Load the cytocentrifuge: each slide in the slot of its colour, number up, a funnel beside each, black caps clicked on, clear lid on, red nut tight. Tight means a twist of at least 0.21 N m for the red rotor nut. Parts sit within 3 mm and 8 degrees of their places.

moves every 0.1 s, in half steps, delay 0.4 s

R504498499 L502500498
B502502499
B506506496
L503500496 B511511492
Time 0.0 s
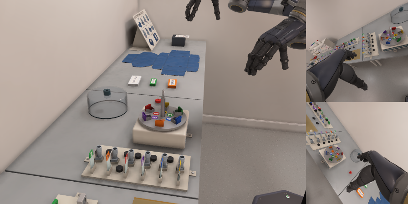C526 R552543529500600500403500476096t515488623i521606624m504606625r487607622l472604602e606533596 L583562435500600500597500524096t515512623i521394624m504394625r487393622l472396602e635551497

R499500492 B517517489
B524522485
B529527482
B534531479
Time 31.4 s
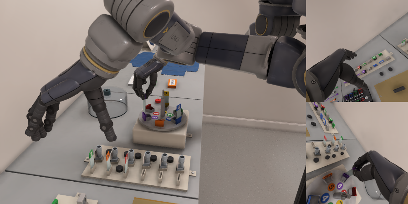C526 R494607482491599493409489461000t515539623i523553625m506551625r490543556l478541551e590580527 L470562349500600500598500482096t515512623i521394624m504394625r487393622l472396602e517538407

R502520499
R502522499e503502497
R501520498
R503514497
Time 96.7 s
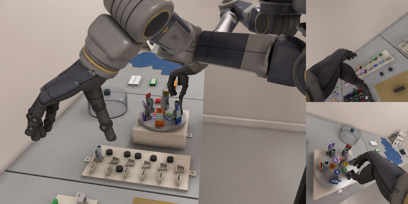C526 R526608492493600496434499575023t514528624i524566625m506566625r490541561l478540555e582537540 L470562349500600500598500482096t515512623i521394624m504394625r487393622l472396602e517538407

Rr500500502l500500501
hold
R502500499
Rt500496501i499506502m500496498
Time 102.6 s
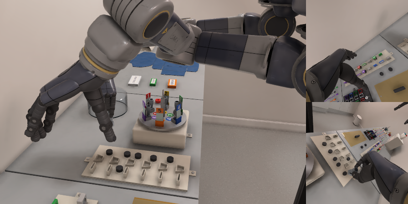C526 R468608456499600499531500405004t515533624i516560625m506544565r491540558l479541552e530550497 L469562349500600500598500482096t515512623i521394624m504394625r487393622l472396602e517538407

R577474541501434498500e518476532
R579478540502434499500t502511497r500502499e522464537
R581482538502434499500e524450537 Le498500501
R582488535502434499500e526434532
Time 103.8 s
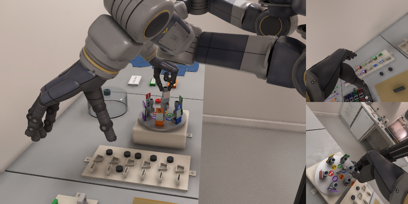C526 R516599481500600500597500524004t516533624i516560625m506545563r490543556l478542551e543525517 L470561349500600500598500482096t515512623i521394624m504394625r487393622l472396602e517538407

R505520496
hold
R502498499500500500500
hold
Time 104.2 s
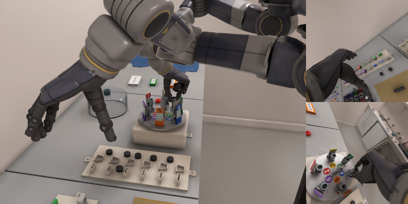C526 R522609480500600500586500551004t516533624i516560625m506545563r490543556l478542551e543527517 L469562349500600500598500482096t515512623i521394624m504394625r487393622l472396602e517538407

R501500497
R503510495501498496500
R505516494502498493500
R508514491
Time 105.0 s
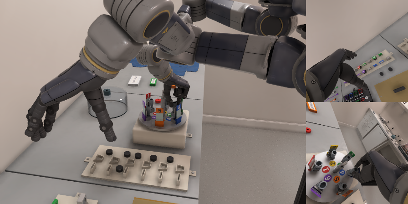C526 R523613479503600501585497553004t516533624i516560625m506545563r490543556l478542551e541530515 L469562349500600500598500482096t515512623i521394624m504394625r487393622l472396602e517538407

R498514501
R500514500
R501510502
hold
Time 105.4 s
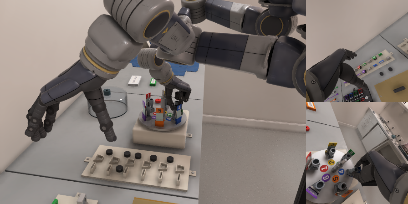C526 R524615478503600501585497553004t516533624i516560625m506545563r490543556l478542551e540532515 L470562349500600500598500482096t515512623i521394624m504394625r487393622l472396602e517538407

R502500499
hold
hold
Rt500505499i500495499
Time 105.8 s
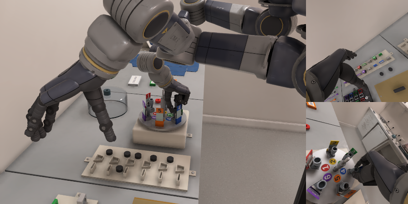C526 R523618478503600501585497553004t516533624i516560625m506545563r490543556l478542551e540534515 L469562349500600500598500482096t515512623i521394624m504394625r487393622l472396602e517538407

R502498499t499500500i500499500
Rt500498500i500501500
Rt500497500i500502500
R502498499t500497500i500504500
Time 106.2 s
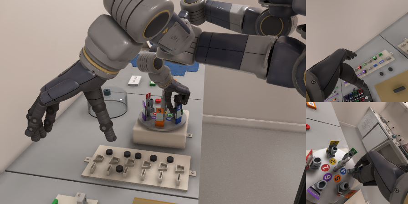C526 R523618478503600501585497553004t516533624i516560625m506545563r490543556l478542551e540534515 L469562349500600500598500482096t515512623i521394624m504394625r487393622l472396602e517538407

R502494499t500493500i500508500m500500502r500499502l500499501
R504478499500502500500t500490500i500511500m500500504r500496504l501497503
R510460497500508500500m500500506r500499505l500499504e509476508
R518440490500520500500i499505500m500500506r500499503l500499503e514462510
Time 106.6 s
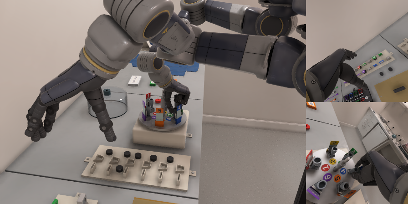C526 R523618478503600501585497553008t516530624i516563626m506545563r490543556l478542551e540534515 L469562349500600500598500482096t515512623i521394624m504394625r487393622l472396602e517538407

R525430480500532500500t499498500m500500506r500500506l500499506
R529446460500536500500m500499505
R526474442500536500500r500500504
R515516426501540502500r500500502e480522483
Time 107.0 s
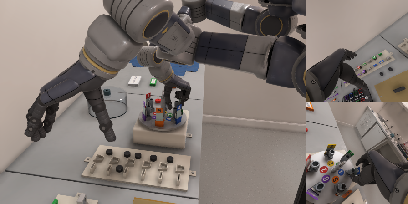C526 R525612478503600501587497549023t516521624i516573626m506545568r490541560l478540554e541531516 L469562349500600500598500482096t515512623i521394624m504394625r487393622l472396602e517538407

R504552419501546502500e471542475
R495574422500548500500e471560473
R488584428498548501500e478562475
R482590436499548502500e481566472
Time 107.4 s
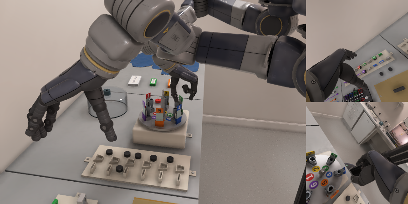C526 R530603468502600500597498524024t515520624i515574626m506544574r490541565l478539559e543527517 L470561349500600500598500482096t515512623i521394624m504394625r487393622l472396602e517538407

R476590443501548502500e489566476
R468586451501548502500e489562472
R462580459501544504500e494556475
R465558475499532504500e496540480
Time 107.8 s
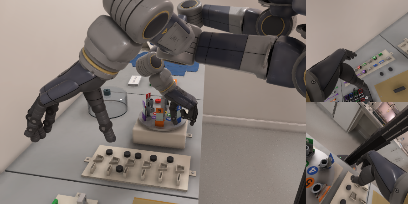C526 R528620451502600500599498487024t515520624i515574626m506544574r490540566l478539559e537538511 L469562349500600500598500482096t515512623i521394624m504394625r487393622l472396602e517538407

R472536492499520502500
R485516498
hold
hold
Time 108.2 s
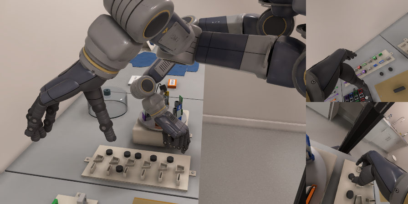C526 R521638441501600501589499455024t515520624i515574626m506544574r490540566l478539559e535552505 L469562349500600500598500482096t515512623i521394624m504394625r487393622l472396602e517538407

R502498501
hold
hold
R502510499t500505500i500494500
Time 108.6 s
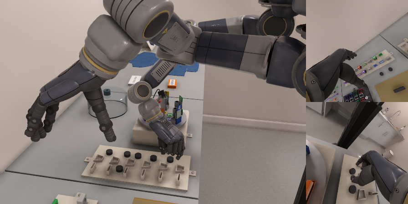C526 R518641440500600500586500449024t515520624i515574626m506544574r490540566l478539559e535555503 L469562349500600500598500482096t515512623i521394624m504394625r487393622l472396602e517538407

R502520501
R502520501t500505500i500494500
R502514501t500504500i500494500
R502506499t500504500i500494500
Rt500504500i500493500
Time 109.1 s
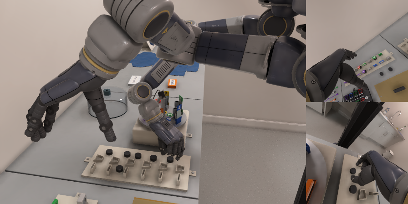C526 R518643441500600500586500450021t515522624i515572626m506544574r490540566l478539559e535556503 L469562349500600500598500482096t515512623i521394624m504394625r487393622l472396602e517538407

Rt500504500i501493500
Rt500502500
Rt500504499i501494498
R502496501500502500500t501510497i501490496m500500497r500500497l501501498
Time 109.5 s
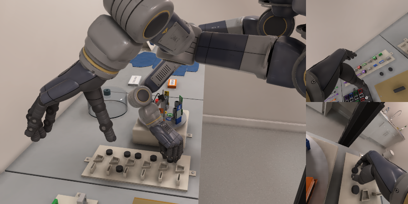C526 R518645441500600500586500450012t515527624i515565626m507544574r490540566l478539559e535558502 L469562349500600500598500482096t515512623i521394624m504394625r487393622l472396602e517538407

R502482501500504500500t502514496i502487495
R502462499500508500500t501514496i502488496m500500497r500500497l501501497
R499436504500518500500t501514496i502487496m500500497r500500497e509462531
R496414514500528500500m500500497l500500498e515448541
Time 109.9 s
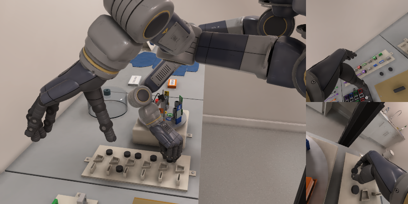C526 R518645441500600500586500450010t515527625i516561626m506544574r490540566l478539559e535558502 L469562349500600500598500482096t515512623i521394624m504394625r487393622l472396602e517538407

R491402526500534500500m500500497r500500497l500500498e529442554
R485398540500536500500e538446555
R477402555500538500500t501513497m500500497r500500497l500501498e544446554
R473410567500538500500e547448550
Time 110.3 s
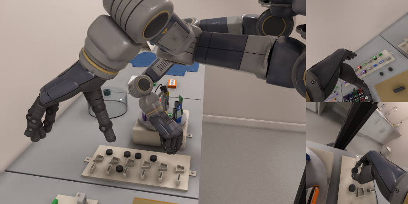C526 R517635442500600500581500441009t515529624i515561626m507544570r490541562l479540556e536553507 L469562349500600500598500482096t515512623i521394624m504394625r487393622l472396602e517538407

R468422579500538500500m500500497r500501497l500501498e554460546
R464438586500538500500e549470537
R460460596499538498500m500501497l500501498e542482529
R457480599500538500500r499501499e534492521
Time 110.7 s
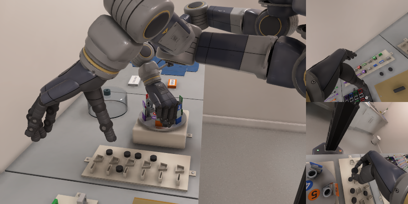C526 R513613452500600500561500421009t515529624i515561626m507544567r490540559l479540554e544540519 L470562349500600500598500482096t515512623i521394624m504394625r487393622l472396602e517538407

R463512585502536499500
R475540562502530499500
R487548533500518500500
R497542509501508502500
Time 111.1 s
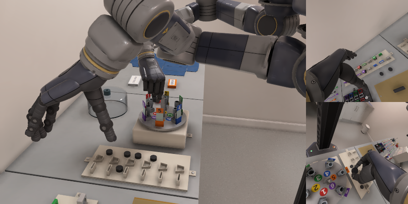C526 R504601471500600500535500406009t515529624i515561626m507545563r491541557l478542551e556533528 L470562349500600500598500482096t515512623i521394624m504394625r487393622l472396602e517538407

R501524498502504501500e495506497
R503508497
hold
hold
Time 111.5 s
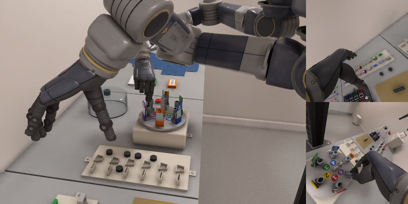C526 R498609483501600499517499402009t515529624i515561626m507545563r490542556l478542551e560538531 L469561349500600500598500482096t515512623i521394624m504394625r487393622l472396602e517538407

R501504498
R501512496
R503514495
R503510497
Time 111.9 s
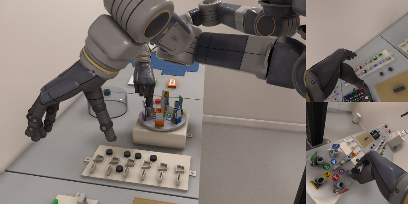C526 R498612483500600500516500401009t515529624i515561626m507545563r490542556l478542551e560538531 L470562349500600500598500482096t515512623i521394624m504394625r487393622l472396602e517538407

R501510498
R501510498
hold
hold
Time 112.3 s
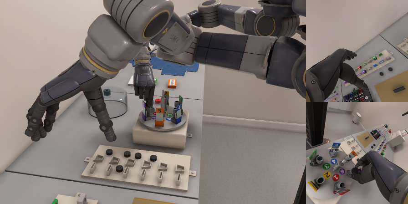C526 R498614483500600500516500401009t515529624i515561626m507545563r490542556l478542551e559540531 L469562349500600500598500482096t515512623i521394624m504394625r487393622l472396602e517538407

R502500499
hold
hold
hold
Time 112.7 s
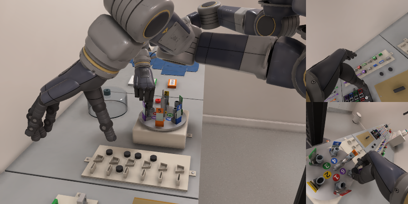C526 R498616483500600500516500401009t515529624i515561626m507545563r490542556l478542551e559541531 L470562349500600500598500482096t515512623i521394624m504394625r487393622l472396602e517538407

R501498498t500507498i501493498
Rt500501500i500499500
Rt500498500i500502500
R502498499t500497500i500503500
Rt500496500i500504500
R501494498t500493500i500509500m500500502r500499502l500499501
R503476497500502500500i500510500m500497504r500497503l500500503
R500458494500504500500m500498507r500499506l500499504
R490452476500510500500m500499507l501497504e491474497
R480458454500516500500m499500506r500499503l501498505e482470489
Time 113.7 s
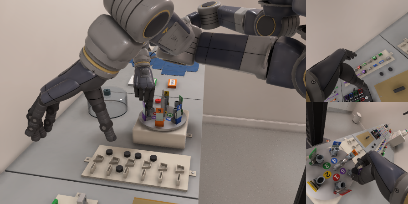C526 R498616483500600500516500401015t515525624i515565626m507545563r490542556l478542551e559541531 L469562349500600500598500482096t515512623i521394624m504394625r487393622l472396602e517538407

R466484431500522500500m499501505r500500502e464490480
R457514415500524500500r500500502e453510470
R455538414498524501500r500500502l500500502e447518464
R458558419498526501500r500500502
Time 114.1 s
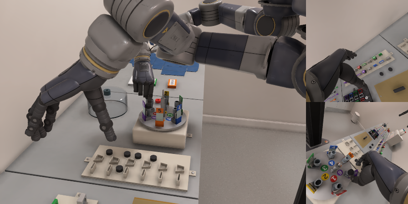C526 R497608480500600500512500401024t515520624i515574626m507543569r490540561l478540555e560537531 L470561349500600500598500482096t515512623i521394624m504394625r487393622l472396602e517538407

R464570430501526502500
R470580438501526502500r500501501e464542463
R479590452501526502500e470546465
R483592465501524502500e477550467
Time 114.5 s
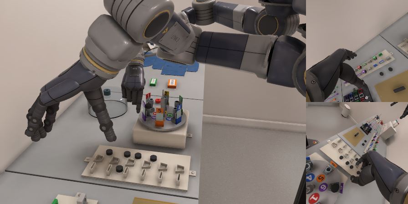C526 R489610464501600500495500400025t515519624i515575626m506543574r490540564l478539559e551537525 L469562349500600500598500482096t515512623i521394624m504394625r487393622l472396602e517538407

R492580480501520502500e489546476
R498562492501514502500e495538483
R502534499
R502510499
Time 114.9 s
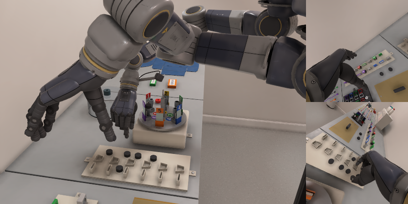C526 R482627450501600500476500403025t515519624i515575626m506544574r490540566l478539560e543546517 L469562349500600500598500482096t515512623i521394624m504394625r487393622l472396602e517538407

hold
hold
R504510499t500504500i500495500
R504520499t500505500i500494500
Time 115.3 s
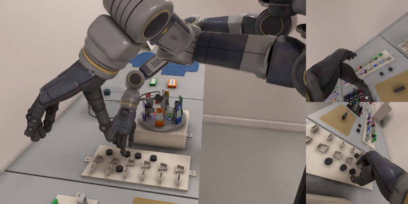C526 R480641447501600500465500406025t515519624i515575626m506544574r490540566l478539560e541553513 L469562349500600500598500482096t515512623i521394624m504394625r487393622l472396602e517538407

R504520499t500505500i500494500
R502512499t500504500i500493500
R502506499t500504500i500494500
Rt500504500i500493500
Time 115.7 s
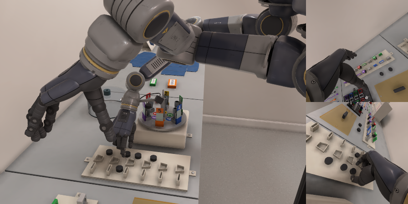C526 R480643447500600500466500406022t515521624i515573626m506544574r490540566l478539560e541554513 L469562349500600500598500482096t515512623i521394624m504394625r487393622l472396602e517538407

Rt500504500i500493500
Rt499505500i500493500
Rt500502499i500495498
R502496501t500507498i501491497m500500498r500500499l501500498
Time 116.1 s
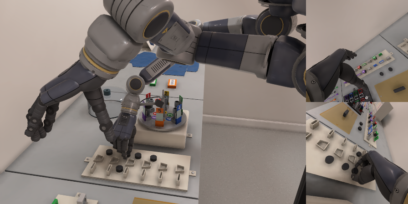C526 R480645447500600500466500406013t515526625i516565626m506544574r490540566l478539560e541557512 L469562349500600500598500482096t515512623i521394624m504394625r487393622l472396602e517538407

R502480501500502500500t502513496i502487495m500500497r500500497
R504458501t502515496l501500497e499468511
R509432503500504500500t502515496i502487496m500500497r500500497e505444522
R518410509500506500500m500500497r500500497l501500497e508428527
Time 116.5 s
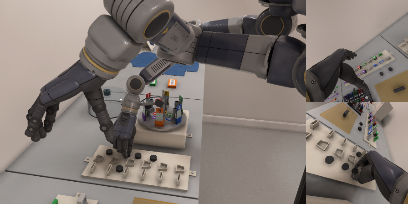C526 R480645447500600500466500406010t515527625i515561626m506544574r490540566l478539560e541557512 L469562349500600500598500482096t515512623i521394624m504394625r487393622l472396602e517538407

R531398520500506500500m500500497e526420538
R545396530500508500500m500500497r500500497l500500498e543416543 Le500498500
R560402538500508500500m500500497l500500498e561418548
R573414547499508498500m500500497r500501497l500500498e572426545
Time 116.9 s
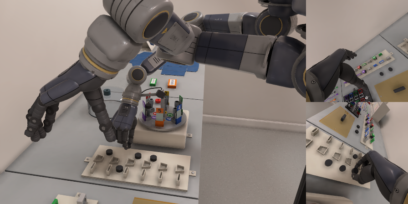C526 R481634448500600500463500407009t515528624i515561626m506544571r490540562l479539557e542550515 L469562349500600500598500482096t515512623i521394624m504394625r487393622l472396602e517538407

R581428552499506498500
R589442556499506498500m500500497r500501498l500501498e608474551
R595458563500508500500e624506550
R595478565500508500500
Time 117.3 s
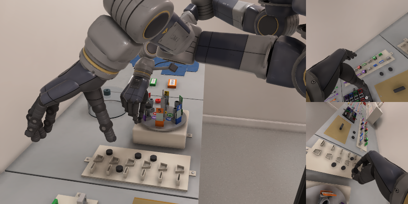C526 R492612455499600500458500409009t515528624i515561626m506544567r490540559l479539554e551530525 L469562349500600500598500482096t515512623i521394624m504394625r487393622l472396602e517538407

R587510559499506498500m500501498r499501499l500501499
R571538547499506498500
R541550525
R515546508e503522503
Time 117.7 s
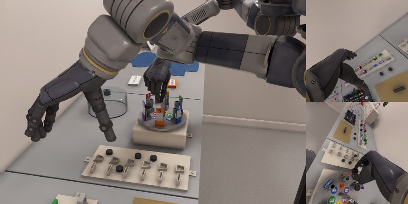C526 R511601469499600500453500412009t515528624i515561626m506544564r490541557l479540552e575522536 L469562349500600500598500482096t515512623i521394624m504394625r487393622l472396602e517538407

R504528501e494510502
R501508498
hold
hold
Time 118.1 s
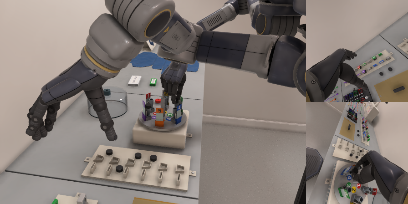C526 R524609478500600499449499414010t515528624i515561626m506545562r490542556l478541551e594528541 L470561349500600500598500482096t515512623i521394624m504394625r487393622l472396602e517538407

R501504498
R501510496500502500500
R499512496
R501512498
